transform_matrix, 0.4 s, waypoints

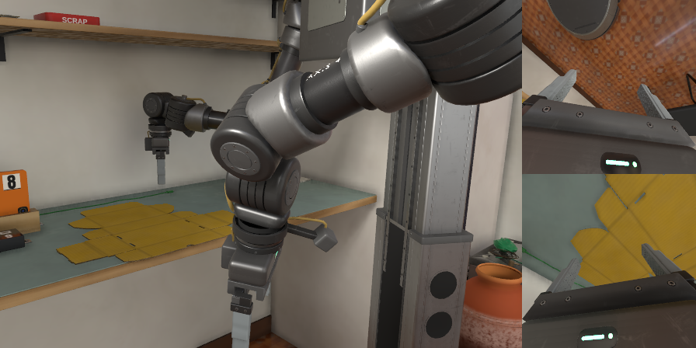R 452 -469 120, 0 0 -100, 0 100 0, 110. L 325 316 90, 1 -24 -97, 42 88 -21, 110. Base. Camera 438 892 415, -20 -96 -21, -98 20 2
right matrix: -1.000 0.000 0.005 0.452 0.000 1.000 0.000 -0.469 -0.005 0.000 -1.000 0.120; gripper: 0.110
left matrix: -0.905 0.425 0.006 0.325 0.411 0.880 -0.238 0.316 -0.106 -0.213 -0.971 0.090; gripper: 0.110
base: 0.000 0.000 0.000

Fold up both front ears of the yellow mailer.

right matrix: -1.000 0.000 0.000 0.455 0.000 1.000 0.000 -0.468 0.000 0.000 -1.000 0.118
left matrix: -0.906 0.424 0.001 0.327 0.411 0.880 -0.237 0.317 -0.102 -0.215 -0.971 0.089
base: 0.102 0.000 0.000
